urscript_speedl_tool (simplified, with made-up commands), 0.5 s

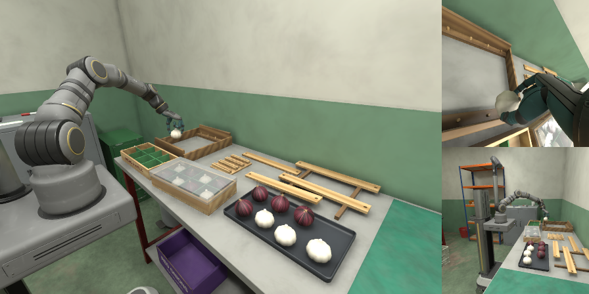R -234 314 974, -5 100 0, 100 5 3, 29, tips 12 11 104, 13 67 105, 5 38 53. Base. Camera 1204, -2 38 92, 100 4 0

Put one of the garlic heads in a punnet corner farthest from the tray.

speedl(in_tool([0.045, -0.229, 0.011, -0.01, 0.02, 0.05]), a=5)
rq_move(210)
set_thumb([0.003, 0.000, 0.000])
set_index([0.000, 0.000, 0.000])
set_middle([0.000, 0.000, 0.000])
set_base([0.000, 0.000, 0.000])
